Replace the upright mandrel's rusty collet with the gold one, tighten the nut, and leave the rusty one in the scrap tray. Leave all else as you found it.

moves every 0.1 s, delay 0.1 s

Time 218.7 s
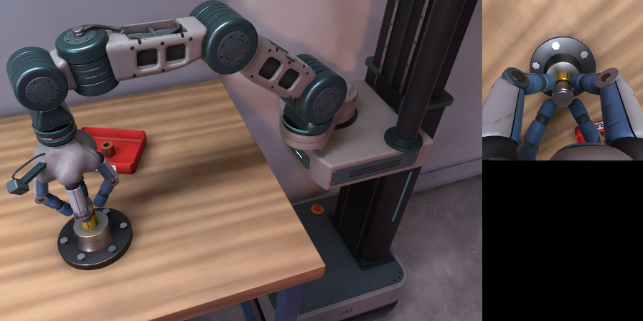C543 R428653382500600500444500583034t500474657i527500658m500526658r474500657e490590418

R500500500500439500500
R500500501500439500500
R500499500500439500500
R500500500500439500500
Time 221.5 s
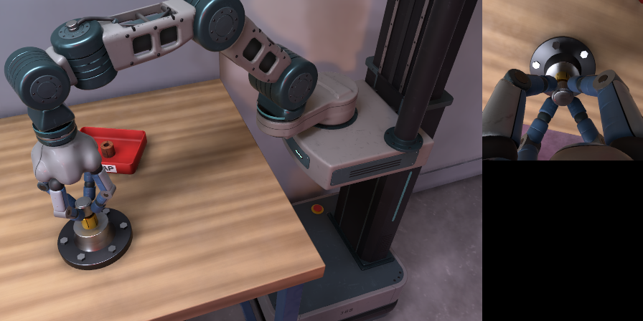C543 R428653382500600500599500483026t500477658i523500658m500522658r478500658e485585426

R500500500500529500500
R500500500500543500500i486500493m500483492r514500493
R500500500500554500500t500511495i485500492m500482491r516500492
R500500500500559500500t500512494i483500491m500480490r518500491
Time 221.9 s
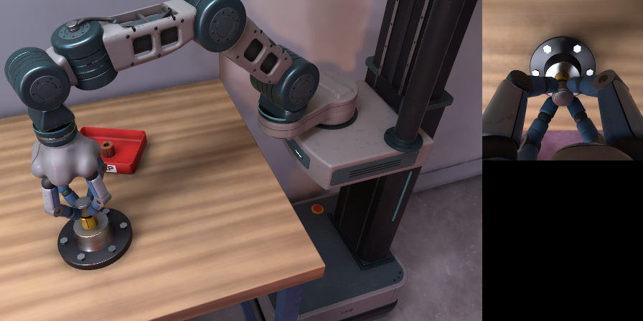C543 R428653382500600500579500438023t500479657i521500657m500521658r479500657e486585425

R500500500500560500500t500513494i482500491m500479489r518500490
R500500500500559500500
R500500500500559500500
R500500500500560500500e504504493
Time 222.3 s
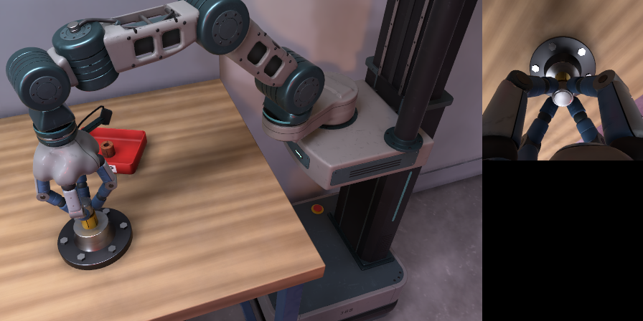C543 R428653382500600500503500400022t500479657i521500657m500521658r479500657e487585424

R500500500500560500500
R500500500500560500500
R500500500500559500500
R500500500500559500500
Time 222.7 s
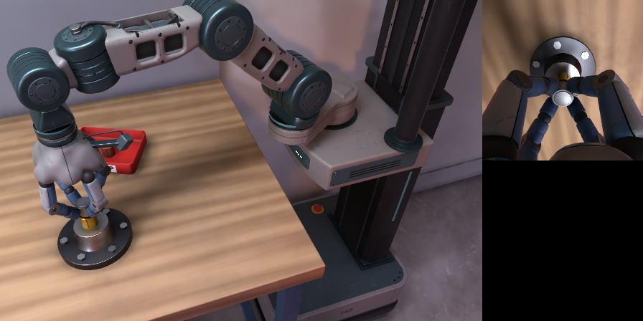C543 R428653382500600500425500434022t500479657i521500657m500521658r479500657e489587421

R500500500500560500500
R500500500500560500500
R500500500500559500500
R500500500500559500500
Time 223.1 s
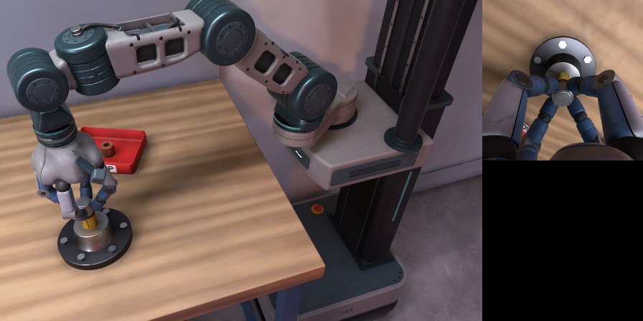C543 R428653382500600501401500515022t500479657i521500657m500521658r479500657e489588420

R500500500500560500500
R500500500500560500500
R500500500500559501500
R500500500500559501500
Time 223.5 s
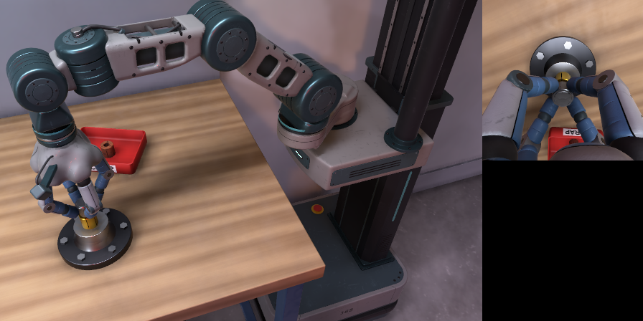C543 R428653382501600500448500585022t500479657i521500657m500521658r479500657e490590418

R500500500500560500500
R500500500500560500500
R500500500500556500500
R500500500500535500500
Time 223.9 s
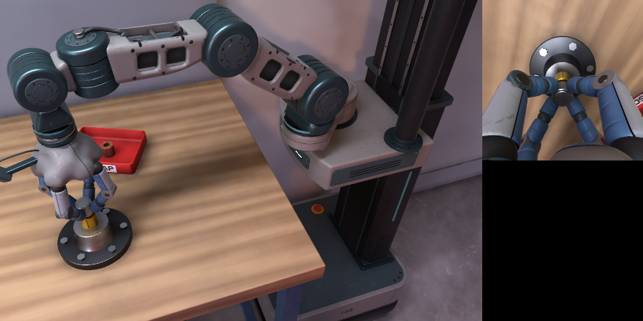C543 R428653382500600500532500595022t500479657i521500657m500521658r479500657e491593417

R500500500500513500500
Rt500511495i486501493m500482491r514501493
Rt500509496i489501495m500485493r512501495
Rt500507497i491500496m500488495r509500496
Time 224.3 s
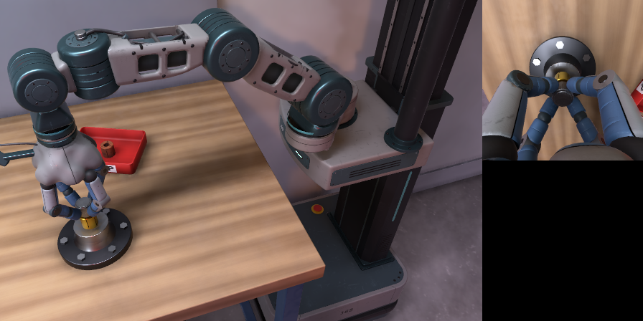C543 R428653382500600500551500586023t500479657i521500657m500521658r479500657e491593416

R500500500500498500500t500502499i497500499m500496498r503500499
R500500500500495500500t500499500i501500500m500501500r499500500
R500500500500487500500t500497500i503500500m500503500r497500500
R500500500500477500500t500496500i504500500m500504500r496500500
